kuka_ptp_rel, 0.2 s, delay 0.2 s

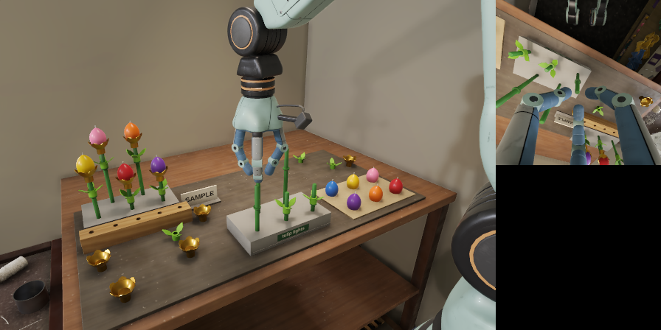R joints 6 -2 116 1 57 -69, 358 -37 191, 0 -1 -100, 45 89 -1, 25, tips 0 -21 147, 18 11 146, -18 11 146. Torso joints 239. Base. Camera 31 407 452, 57 -71 -41, -79 -62 -2

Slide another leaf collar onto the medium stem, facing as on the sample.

PTP_REL {A1 -1.44, A2 1.51, A3 -1.58, A4 -0.41, A5 0.09, A6 -6.18}
GRIP(25.5)
